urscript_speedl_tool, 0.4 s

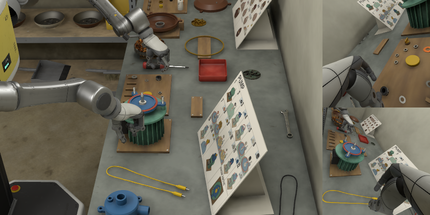R -141 1020 1252, 0 100 0, 75 0 66, 13, tips 15 30 134, 16 71 135, 7 47 81, -11 43 72. L -63 1197 1904, 0 100 0, -83 0 56, 18, tips 16 -27 122, 17 -75 124, 7 -47 80, -11 -43 71. Base. Camera 1246, -2 59 81, 100 4 0

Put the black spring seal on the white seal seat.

speedl(in_tool([0.000, 0.000, 0.000, 0.00, 0.00, 0.00]), a=5) # right
rq_move(223) # right
set_thumb([0.000, 0.000, 0.000]) # right
set_index([0.000, 0.000, 0.000]) # right
set_middle([0.000, 0.000, 0.000]) # right
set_ring([0.000, 0.000, 0.000]) # right
speedl(in_tool([0.003, -0.002, 0.044, 0.00, 0.00, 0.00]), a=5) # left
rq_move(211) # left
set_thumb([0.000, 0.000, 0.000]) # left
set_index([0.000, 0.000, 0.000]) # left
set_middle([0.000, 0.000, 0.000]) # left
set_ring([0.000, 0.000, 0.000]) # left
set_base([0.000, 0.000, 0.000])
